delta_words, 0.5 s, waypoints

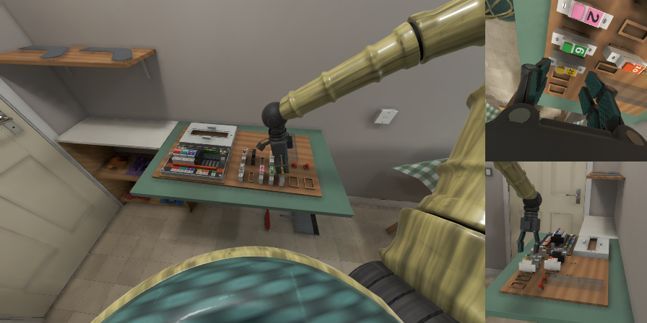R 167 500 469, 27 96 -4, 14 0 99, 60. Base. Head -12 46. Camera 627, 0 72 69, 100 0 0

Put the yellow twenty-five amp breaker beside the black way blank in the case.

R right 24 near 7 tipright 1 B500500500
